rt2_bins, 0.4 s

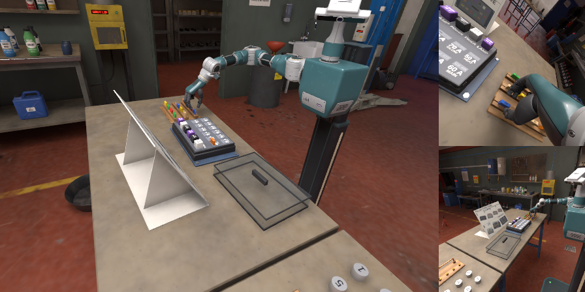R 501 -398 59, -1 1 -100, 100 0 -1, 29, tips 15 25 124, 24 69 126, 6 69 125, -10 40 66, -21 39 60. Base. Camera 940 694 545, -41 -74 -53, -89 46 5

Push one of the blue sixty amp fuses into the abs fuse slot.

0 128 128 111 128 128 127 220 128 132 128 128 122 128 128 123 128 128 128 128 128 128 128 128 128 128
